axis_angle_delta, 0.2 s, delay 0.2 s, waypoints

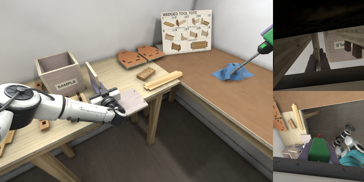R 453 -324 379, 15 36 -92, -93 -27 -26, 42. L 675 214 75, 84 54 0, -54 84 1, 12. Base. Head 0 43. Camera 153 0 497, 73 0 -68, 0 -100 0

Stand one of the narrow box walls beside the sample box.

right position: 0.0 0.1 0.1; gripper: 3.2
left position: 0.0 0.0 0.0; rotation: -0.89 -0.02 0.46 0.8; gripper: 3.4
base: 0.0 0.0 0.0
head: 0.2 0.0
